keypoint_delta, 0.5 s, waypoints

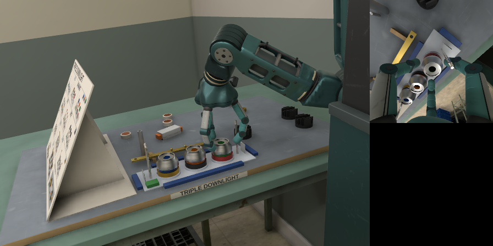R 49 328 720, 1 100 0, 43 0 -90, 59, tips 0 -36 152, 34 20 153, -33 19 152. Base. Camera 1219, -4 36 93, 99 11 0

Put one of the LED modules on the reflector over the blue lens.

R483421532497499504501499495t500498500i499499500m500500500 B500500500
